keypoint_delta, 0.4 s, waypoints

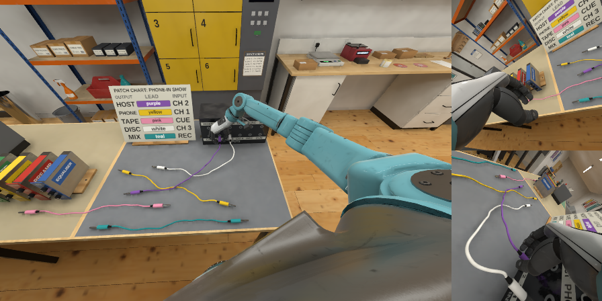R -28 517 525, 1 99 11, -99 3 -16, 20, tips 15 30 124, 24 64 125, 6 64 126. L -533 328 76, 0 100 0, 47 -1 -88, 24, tips 15 -28 124, 24 -67 126, 7 -66 125. Base. Head -28 48. Camera 1450, 0 75 66, 100 0 0

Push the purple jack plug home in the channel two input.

R505509465490490545504495531t500503500i499498500m500497499 L500500500502500496498500504t500500500i500500500m500500500
